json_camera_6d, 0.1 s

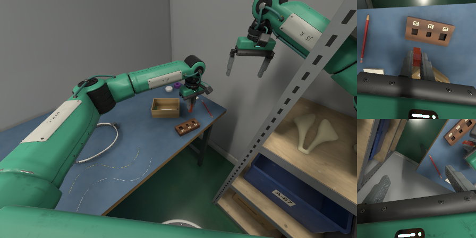R 257 -179 541, 0 69 72, -99 -7 7, 110. L 62 -65 704, 0 69 73, -86 37 -35, 14. Camera 596, 0 -69 -73
{"right": {"position": [0.257, -0.179, 0.541], "rotation": [-0.101, 0.721, -0.686, -0.995, -0.073, 0.070], "gripper": 0.110}, "left": {"position": [0.062, -0.065, 0.704], "rotation": [0.512, 0.622, -0.592, -0.859, 0.373, -0.350], "gripper": 0.014}}

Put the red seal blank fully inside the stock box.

{"right": {"position": [0.256, -0.179, 0.542], "rotation": [-0.101, 0.721, -0.686, -0.995, -0.071, 0.071], "gripper": 0.110}, "left": {"position": [0.019, -0.089, 0.724], "rotation": [0.511, 0.621, -0.594, -0.859, 0.373, -0.349], "gripper": 0.001}}
